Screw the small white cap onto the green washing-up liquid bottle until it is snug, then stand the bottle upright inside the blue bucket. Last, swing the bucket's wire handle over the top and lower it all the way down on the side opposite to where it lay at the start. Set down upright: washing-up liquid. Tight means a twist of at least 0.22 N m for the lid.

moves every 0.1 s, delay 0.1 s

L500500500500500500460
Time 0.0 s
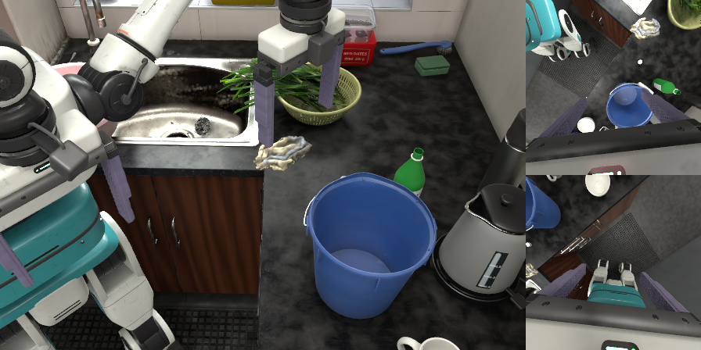C546 R442620334500600500428500431128e386566286 L513620395500600500572500569128e477571458

L502501501500499500460
L506504503500498500460
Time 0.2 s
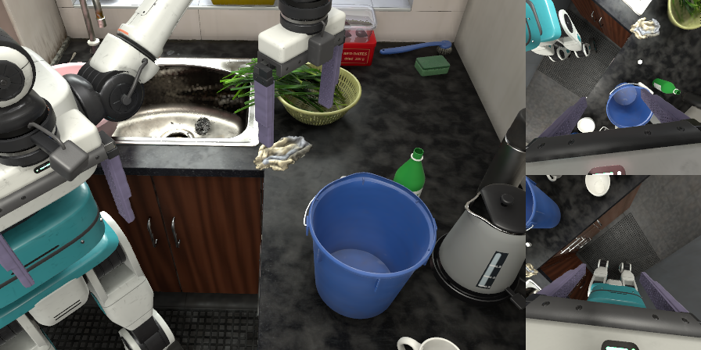C546 R442620334500600500428500431128e386566286 L513620395500600500572500570128e477571458

L512507506500496499500
L519511509499493498460
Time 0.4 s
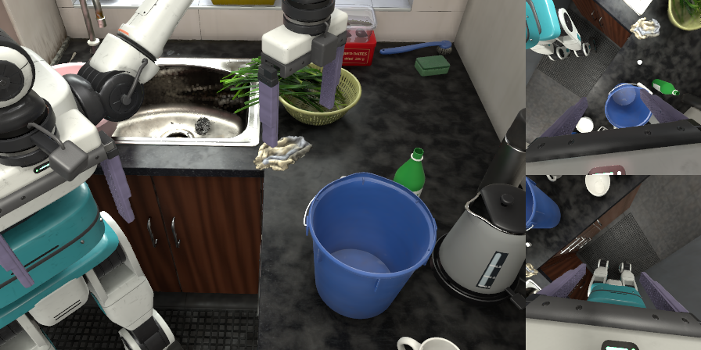C546 R442620334500600500428500431128e386566286 L515621396500600500571500571113e477572458

L525514512499491498460
L532518515499489498460
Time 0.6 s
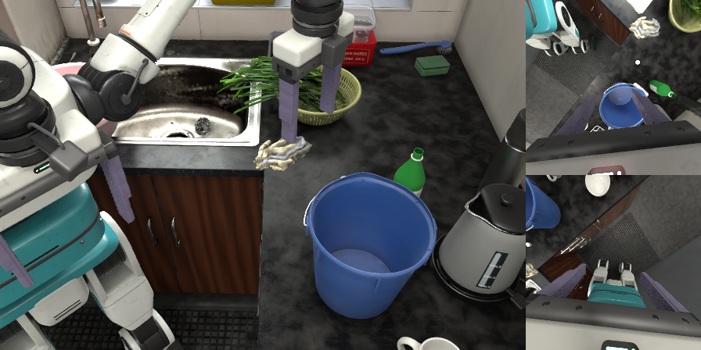C546 R442620334500600500428500431128e386566286 L521624399502600499565499576088e479575460

L538522517499486497500
L542524519499484497500
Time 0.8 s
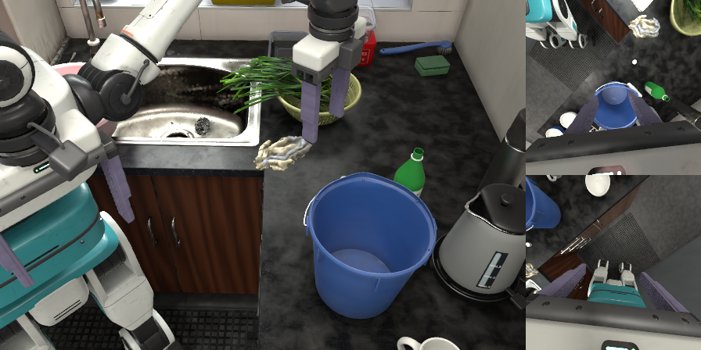C546 R442620334500600500428500431128e386566286 L527628402503600499559499581060e480576460

L544525521499484496500
L545526521499484496500
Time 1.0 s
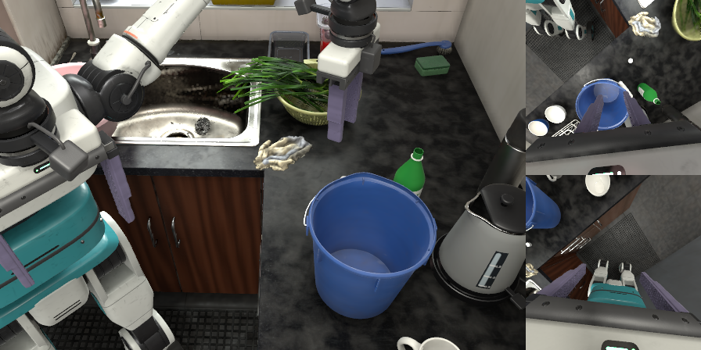C546 R442620334500600500428500431128e386566286 L539635407506600498546499589048e483581461

L545526521499484496500
L545526521500484496500e510507493
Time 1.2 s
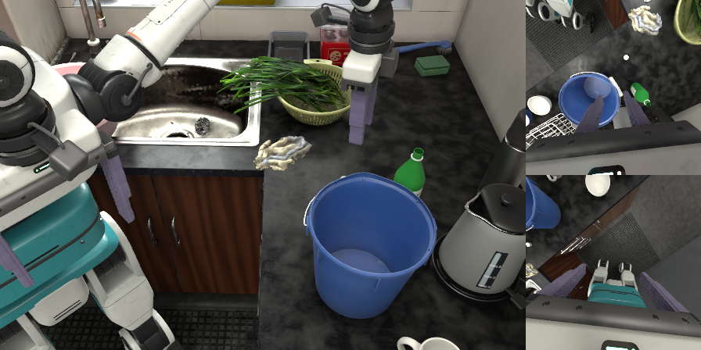C546 R442620334500600500428500431128e386566286 L548640412508600498535499594048e485584461

L545525522500484496500e511506491
L545524521499483496500e513507489
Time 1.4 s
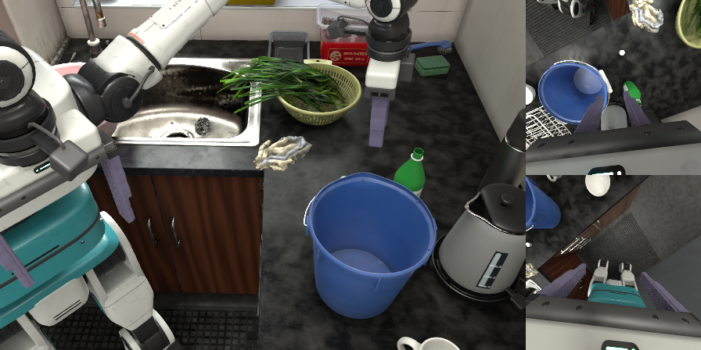C546 R442620334500600500428500431128e386566286 L558646417511599499523498597048e488585458

L543524520499484496500
L540522518499486496500
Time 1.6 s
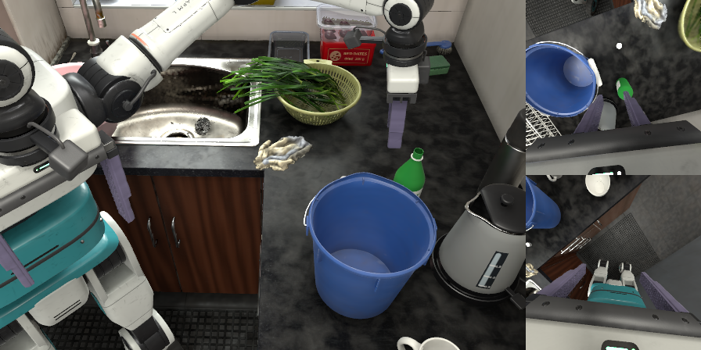C546 R442620334500600500428500431128e386566286 L565650421512599500513499599048e490586457

L534518515499488496500
L527514512499491496500
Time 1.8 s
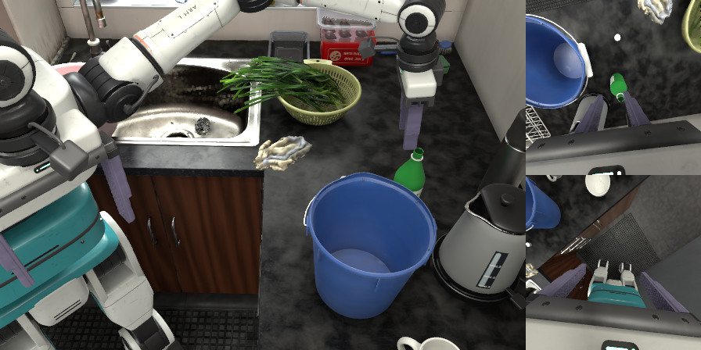C546 R442620334500600500428500431128e386566286 L575656426515599500501499600048e494589452

L520510508500493497500
L514507505500495498500
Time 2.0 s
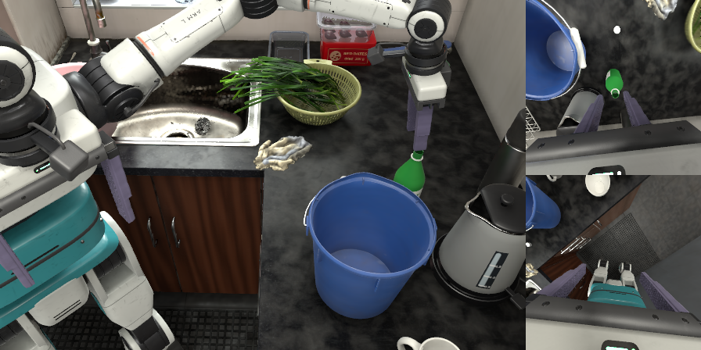C546 R442620334500600500428500431128e386566286 L578658427516599501497500600048e495589451

L509504503
hold
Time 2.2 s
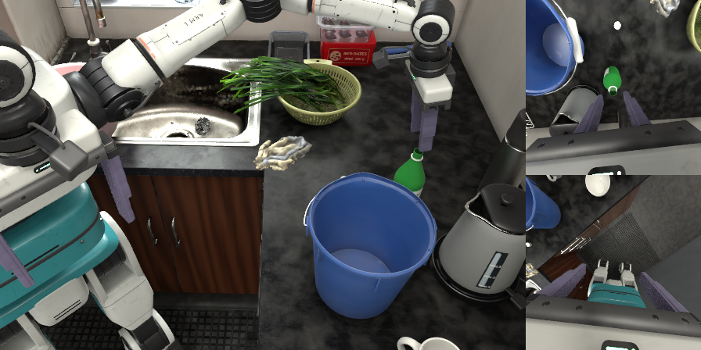C546 R442620334500600500428500431128e386566286 L581660429517599501494500600048e497590448

hold
hold
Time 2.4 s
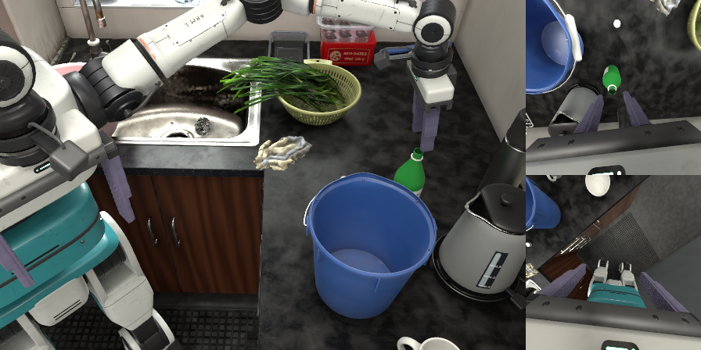C546 R442620334500600500428500431128e386566286 L581659429517598501494500600048e497590448

hold
L500503500
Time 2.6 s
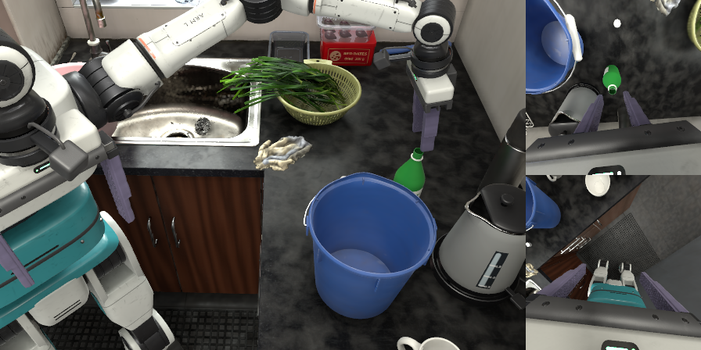C546 R442620334500600500428500431128e386566286 L581659428518598501494500600048e497590448

L500506500
L500511499
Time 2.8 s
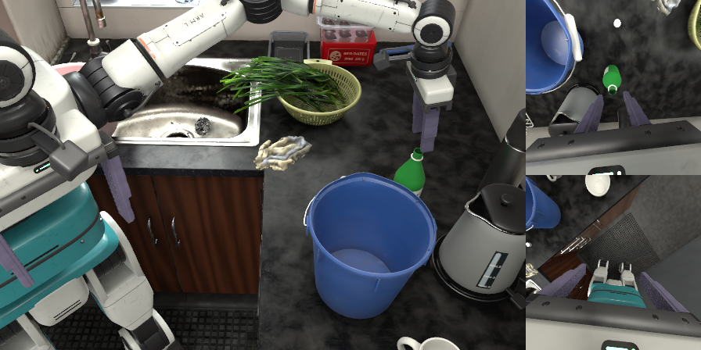C546 R442620334500600500428500431128e386566286 L581661428517598501494500600048e497591448

L500515499
L500518500
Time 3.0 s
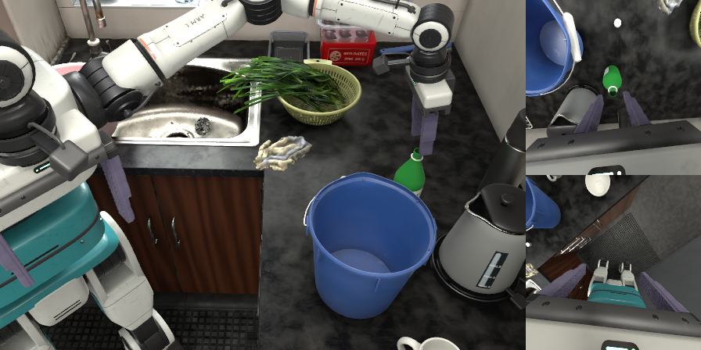C546 R442620334500600500428500431128e386566286 L581663428517598501494500600048e498591448

L500517500
L500512499
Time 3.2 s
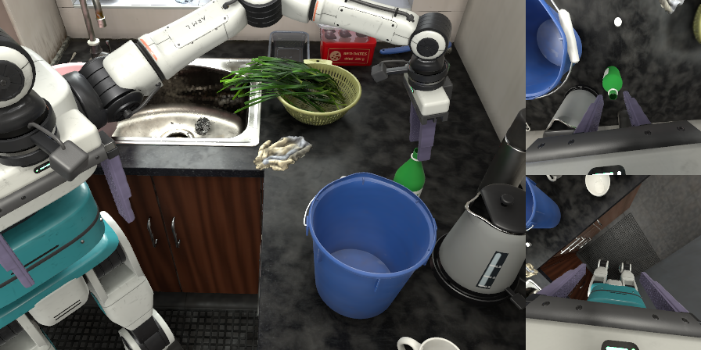C546 R442620334500600500428500431128e386566286 L581668428517598501494500600048e498593449

L500508499
hold
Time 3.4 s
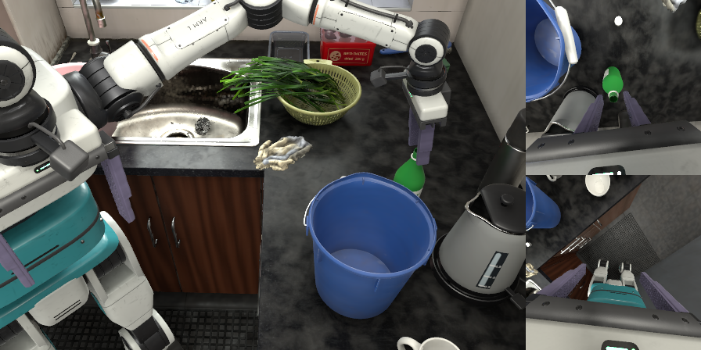C546 R442620334500600500428500431128e386566286 L581670428517598502494500600048e498594449

hold
L500500500499499500492
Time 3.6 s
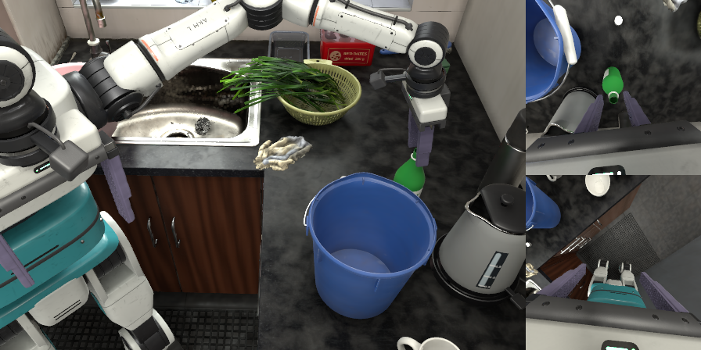C546 R442620334500600500428500431128e386566286 L581670428517598502494500600048e498594449

L500500500
L500500500500500500500
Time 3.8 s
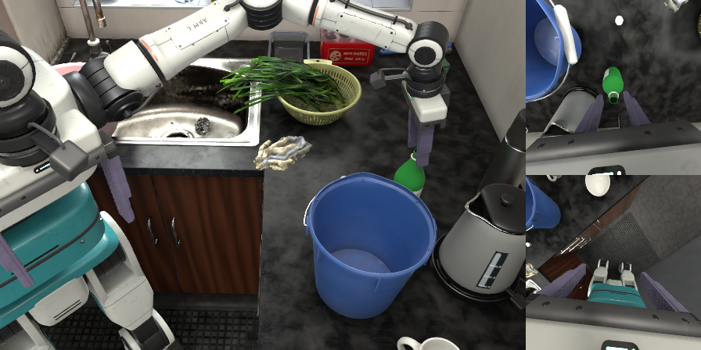C546 R442620334500600500428500431128e386566286 L581670428517598501493500600048e498594449

hold
hold
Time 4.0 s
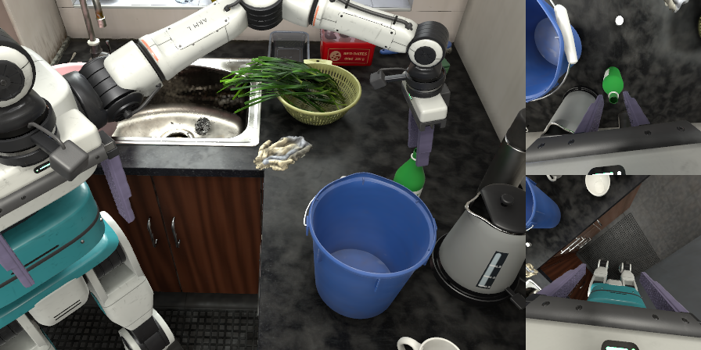C546 R442620334500600500428500431128e386566286 L581670428517598501493500600040e498594449

L500500500500500500492
hold
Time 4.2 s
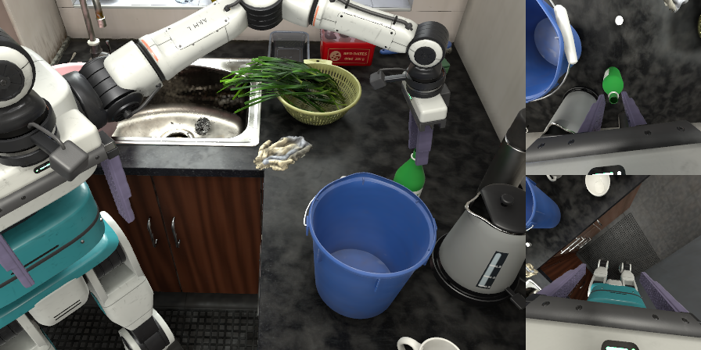C546 R442620334500600500428500431128e386566286 L581670428517598501493500600032e498594449

L500500500500500500492
hold
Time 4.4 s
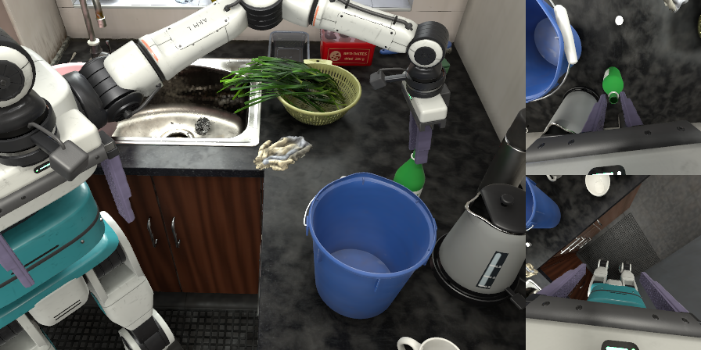C546 R442620334500600500428500431128e386566286 L581670428517598501493500600024e498594449

L500500500500500500492
hold
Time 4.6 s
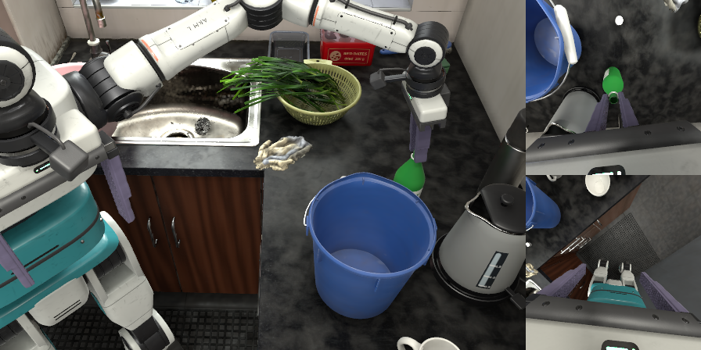C546 R442620334500600500428500431128e386566286 L581670428517598501493500600019e498594449

L500500500500500500492
hold
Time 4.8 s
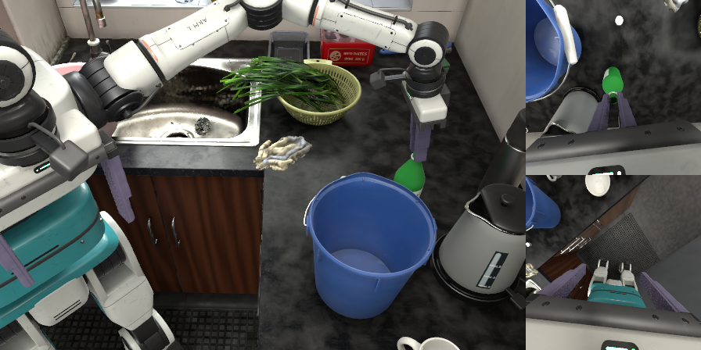C546 R442620334500600500428500431128e386566286 L581670428517598501493500600020e498594449

hold
hold
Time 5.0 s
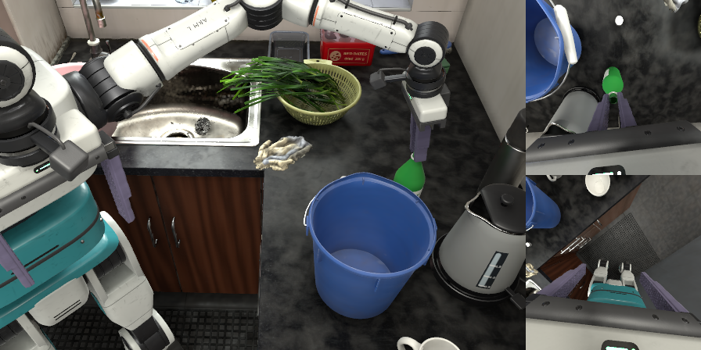C546 R442620334500600500428500431128e386566286 L581670428517598501493500600020e498594449

hold
R503504502499498498492 L500497500
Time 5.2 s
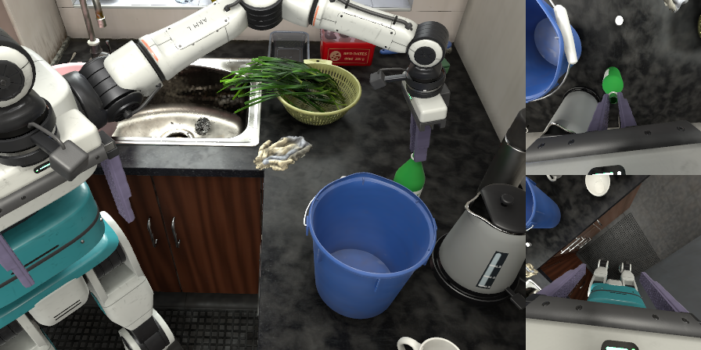C546 R442620334500600500428500431128e386566286 L581670428517598501493500600020e498594449

R507508505498494496500 L500494500
R512514509497490492500 L499489500
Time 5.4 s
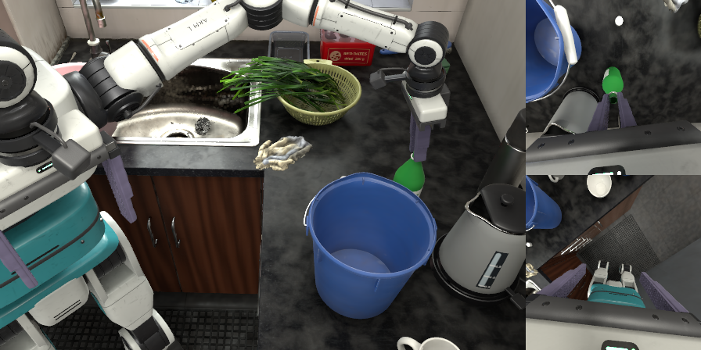C546 R443621335502600499430501429128e386566286 L581670428517599501493500600020e498594449

R517520511495487489500 L497485499500498499500
R522525514494484486492 L491483498500495500500
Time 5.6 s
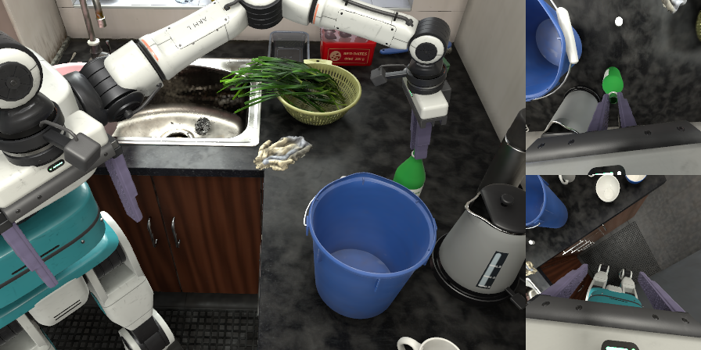C546 R446624337509600497436503423120e387567286 L581667428517598501493500600020e498593449

R525528517493481484500 L484484496500492500500
R526529518493480483492 L476485497500488500500e486489515
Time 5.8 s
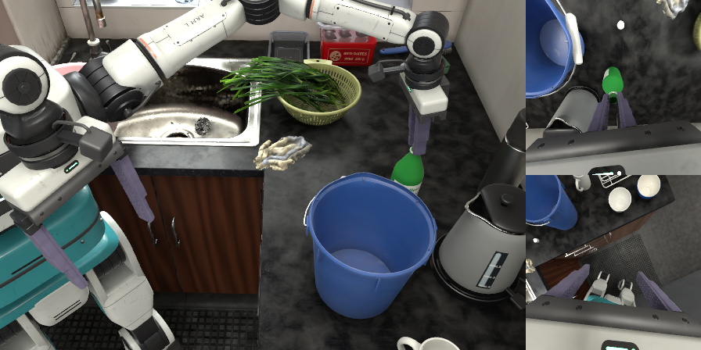C546 R453632341524597493451506413112e390569287 L578663427517598503486500599020e496591452

R526529518493480483500 L469487497499485500500e483489518
R526529519493479483500 L462490498499482500500e480489521
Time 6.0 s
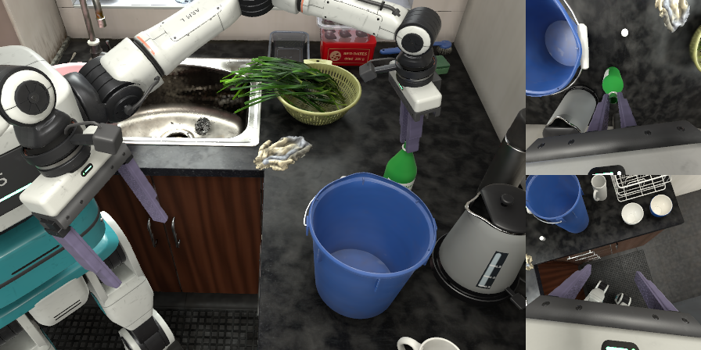C546 R458639345537593492465506406104e392570288 L571661427517598504475500597020e492589456

R526528520493479483500 L456493499500480501500e477487520
R525528522495480483500 L452495499500479501500e476483516
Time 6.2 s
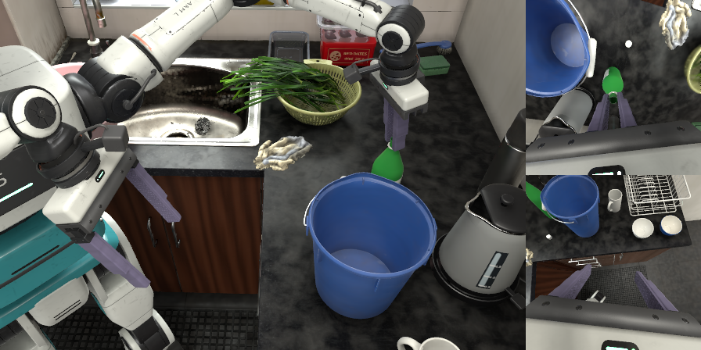C546 R463643349546588494478505403104e393571289 L564660426517598506464500593020e489587459

R524528523497480483500 L449497499500478501500e474479512
R523527524500480482500 L449498497500479501500e474477508
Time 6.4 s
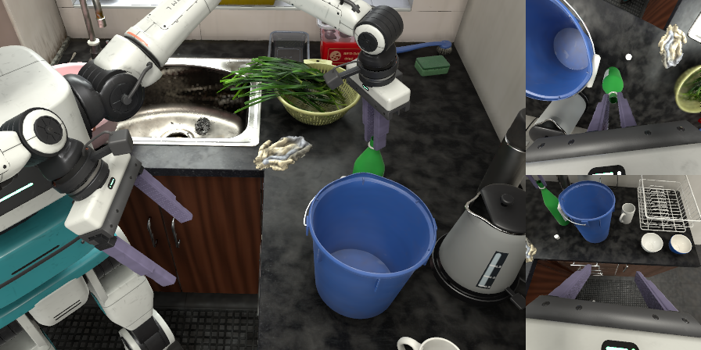C546 R470651355560580501497503400104e398575290 L551659426516598509446501584020e481581464

R522527526503480482500 L449499495500480501500e476478504
R520527529505480483500 L451498489500481501500e480479501
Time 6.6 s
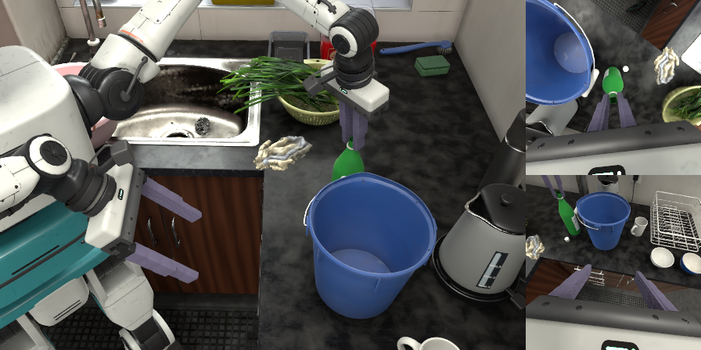C546 R474657361569571512513504401104e401581288 L540660425514598511434501575020e475577465

R519526529507480483500 L454498485500482501500e484481497
R517525528507481483500 L458498481500483501500e490484493
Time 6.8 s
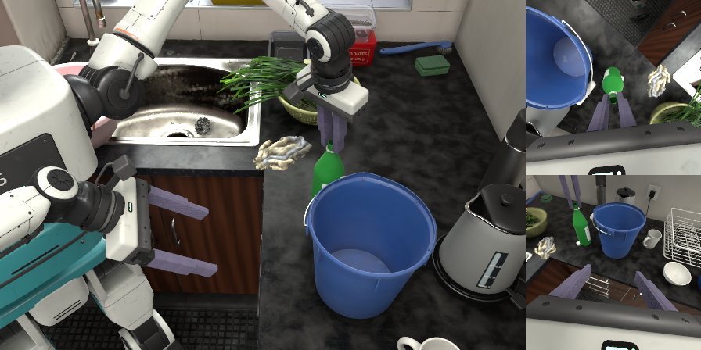C546 R478663368574562526529506404104e405592285 L530660422512598513424500565020e471572464

R515523526506482484500e505569482 L461498478500484501500e494486491
R512518522505485487500e495586480 L468498480500487501500e497488491
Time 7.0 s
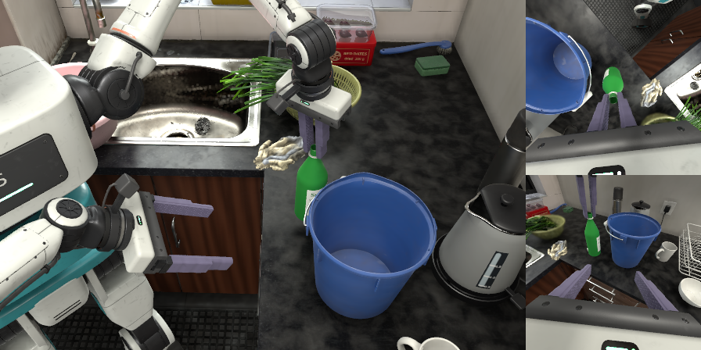C546 R481667373576554536539506408104e406598283 L523659418510598515418500558020e470571464

R510515515504489490500e484597483 L477499482499491500500e500491491
R509513510504491492500e478590494 L482499484500493500500
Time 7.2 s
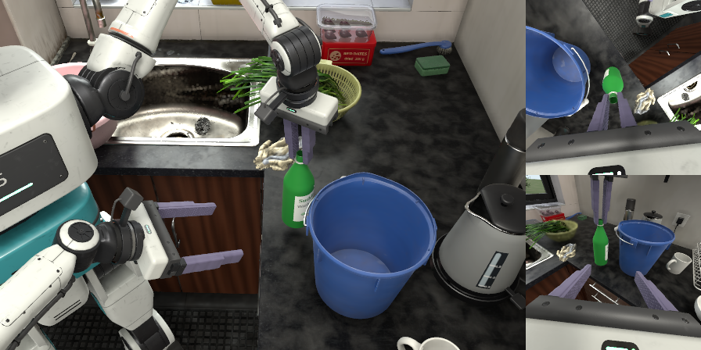C546 R484671378576544548551505414104e403626278 L516659413509598515413500549020e469567461

R508513510503492492500e479570502 L483499485500493500500
R509514512503492492500e484552509 L481499484500493501500e507502497
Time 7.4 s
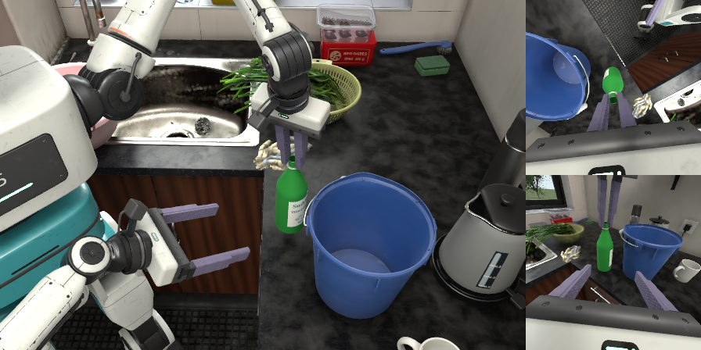C546 R485674380575539554557504418104e399642278 L512660410508598516410500544020e470566459

R514516519504490491500e491541516 L477498479500491500500e511504495
R519518525504490491500e500532523 L474499475500490500500
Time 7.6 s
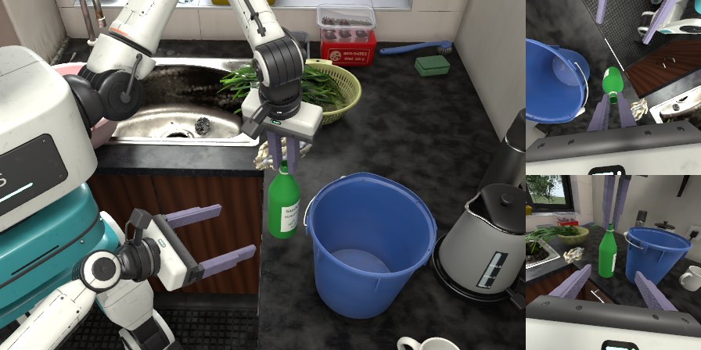C546 R488678385573533561563503423104e397651282 L507659406507598517408500538020e472567458

R522516526503492493500e508523528 L477499477499492500500
R522513525501496496500e512515529 L482499482499494501500
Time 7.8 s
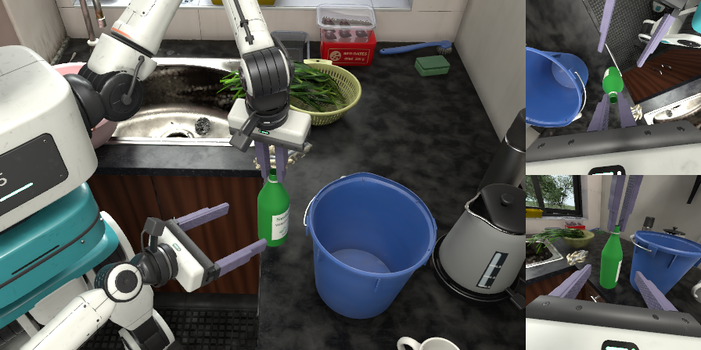C546 R492680389571528565568501426104e398654284 L503659401506598517406500533020e473565456

R521509522e513510528 L487499487499496501500
R519506518500500500500e512506524 L492499491500498500500
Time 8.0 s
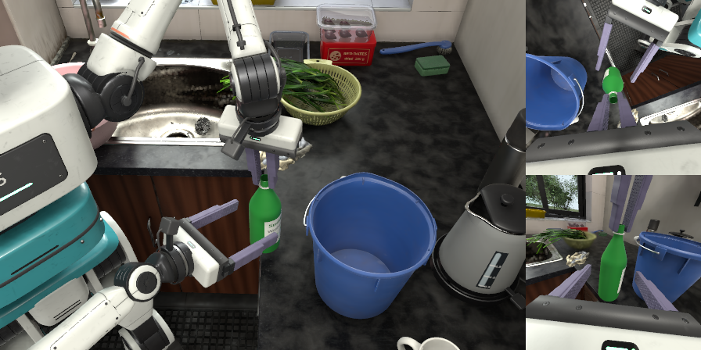C546 R496683395570526567569500428104e400657291 L500660398505598517404500529020e474564453

R514504512e509503517
R508503508500500500492e505502511
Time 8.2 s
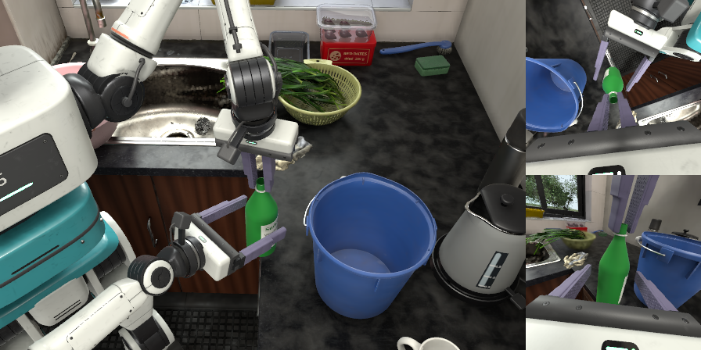C546 R500684398569526567570500428104e403658296 L498660396505598517404500528020e474563451

L500498500
hold
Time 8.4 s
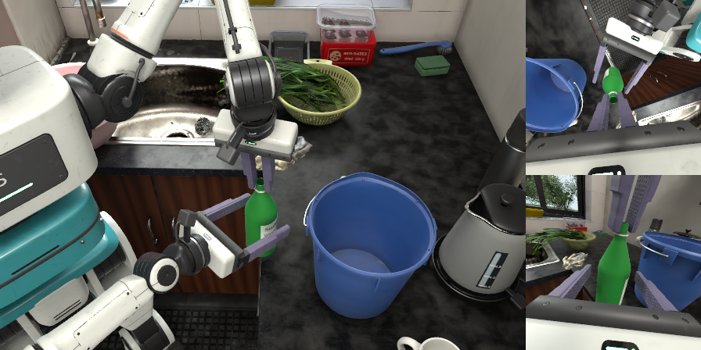C546 R502685399569526567570500428104e404659299 L498660396505598517404500528020e474563451

hold
hold
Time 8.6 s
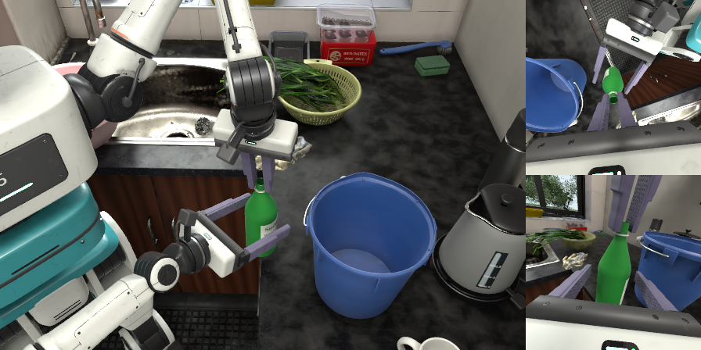C546 R502685399570526567570500428104e404659299 L498659396505598517404500528020e474563451

hold
hold
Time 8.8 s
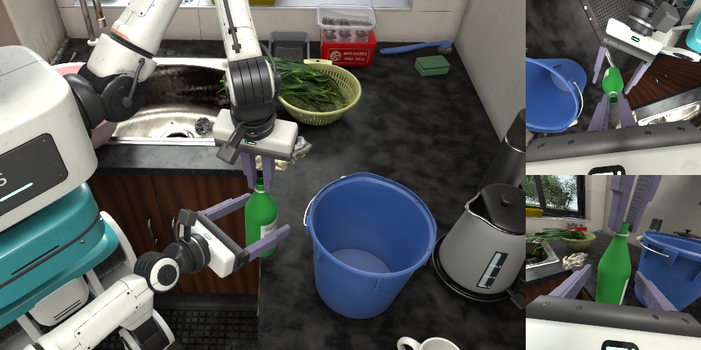C546 R502685399570526567569500428104e404659299 L498659396505598517404500528020e474563451

hold
R500500500500500500492
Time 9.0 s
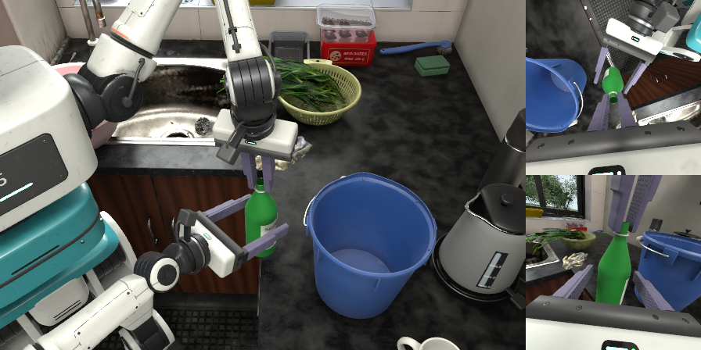C546 R502685399570526567569500428096e404659299 L498659396505598517404500528020e474563451

hold
R500500500500500500492
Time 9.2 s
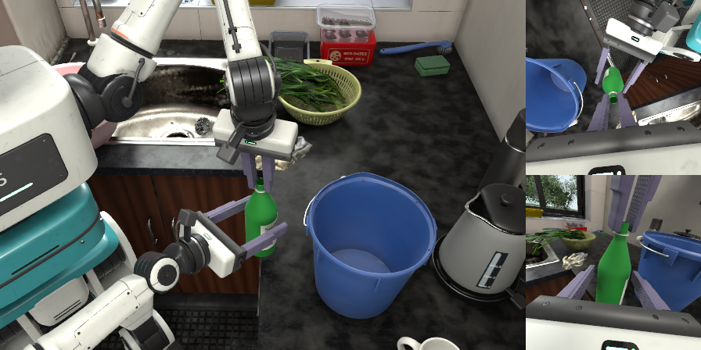C546 R502685399570526567569500428088e404659299 L498659396505598517404500528020e474563451

hold
R500500500500500500492
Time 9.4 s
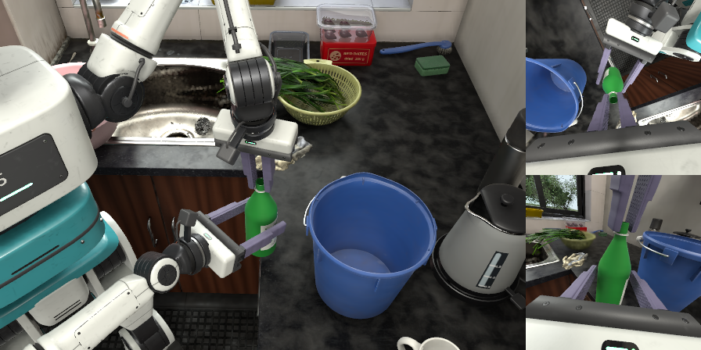C546 R502685399570526567569500428080e404659299 L498659396505598517404500528020e474563451

hold
R500500500500500500492
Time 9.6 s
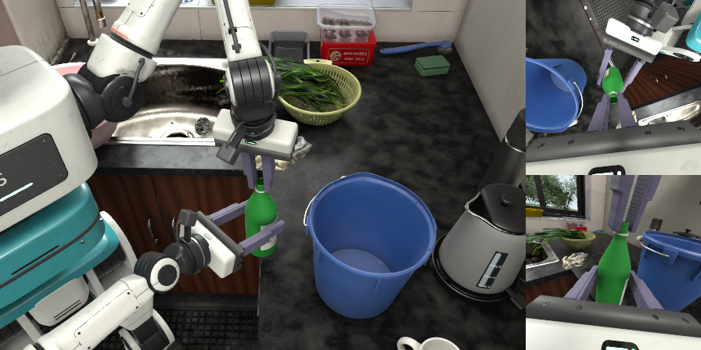C546 R502685399570526567569500428072e404659299 L498659396505598517404500528020e474563451

hold
R500500500500500500492
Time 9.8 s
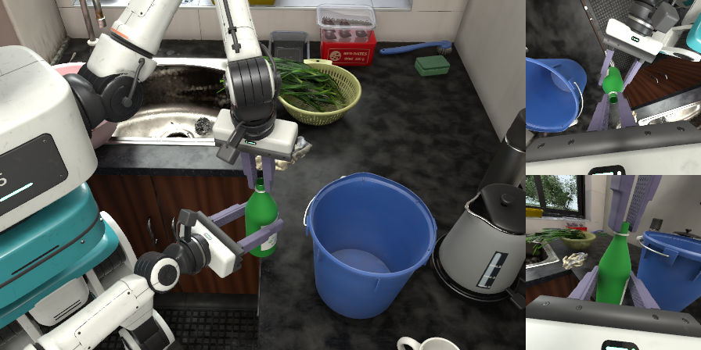C546 R502685399569526567570500428064e404659299 L498659396505598517404500528020e474563451

hold
hold
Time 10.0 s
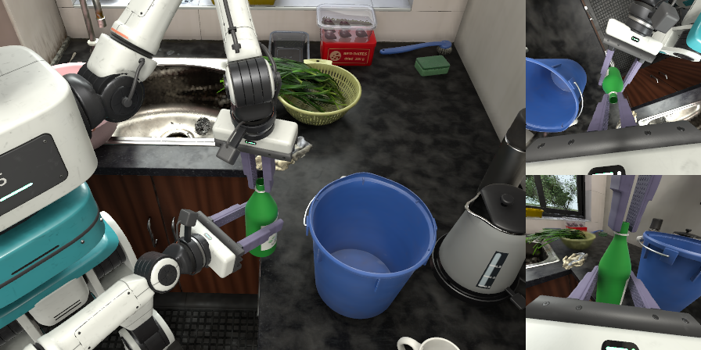C546 R502685399569526567570500428064e404659299 L498659396505598517404500528020e474563451

hold
L499500500500499500529
